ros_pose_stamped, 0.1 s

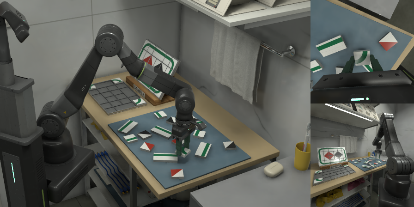R 206 -524 66, -1 -1 -100, -98 18 0, 47. Base. Camera -1330 -1088 1215, 79 36 -50, 42 -91 2
pose: {position: {x: 0.2056, y: -0.5237, z: 0.0661}, orientation: {x: 0.639, y: -0.770, z: 0.001, w: 0.005}}
gripper: {position: 0.0472}
base: {forward: 0.0000, left: 0.0000, turn_left: 0.000}

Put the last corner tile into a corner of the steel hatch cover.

pose: {position: {x: 0.2289, y: -0.4763, z: 0.0699}, orientation: {x: 0.681, y: -0.733, z: 0.000, w: 0.002}}
gripper: {position: 0.0374}
